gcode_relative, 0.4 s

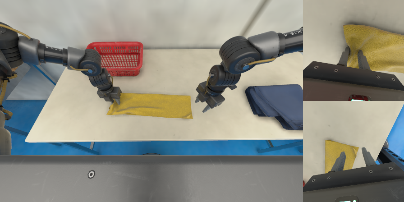R 405 -248 902, 0 0 -100, -91 -42 0, 50. L 476 214 814, -1 -8 -100, -8 -99 8, 27. Base. Head 0 58. Camera 118 0 1399, 53 0 -85, 0 -100 0

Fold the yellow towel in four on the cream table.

T2 G91 G1 X-0.1 Y-1.7 Z0.8 A0.1 B-0.1 C0.1 S9.0
